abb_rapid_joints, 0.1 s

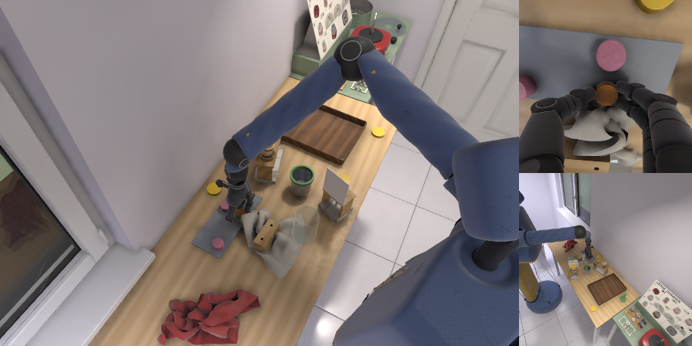R joints 102 4 -126 95 -53 9 -117, 727 98 30, 0 1 -100, 45 -89 0, 33, tips 0 -28 176, 15 26 178, -15 28 177. Torso joints 789. Base. Camera 27 481 1294, 51 -34 -79, -56 -83 0
MoveAbsJ [102.3,4.1,-126.5,94.6,-53.5,9.3,-117.3], vmax, fine, tool0;
g_MoveTo 32.9;
Set_thumb [0.0,-28.4,175.9];
Set_index [15.2,26.2,177.8];
Set_middle [-15.2,27.8,177.4];
Set_torso [788.8];
Set_base [0.0,0.0,0.0];

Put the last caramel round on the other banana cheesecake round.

MoveAbsJ [103.1,4.4,-126.0,95.0,-53.9,9.9,-117.0], vmax, fine, tool0;
g_MoveTo 17.9;
Set_thumb [0.0,-22.2,174.7];
Set_index [15.2,22.4,177.1];
Set_middle [-15.2,22.2,176.3];
Set_base [0.0,-0.1,0.0];
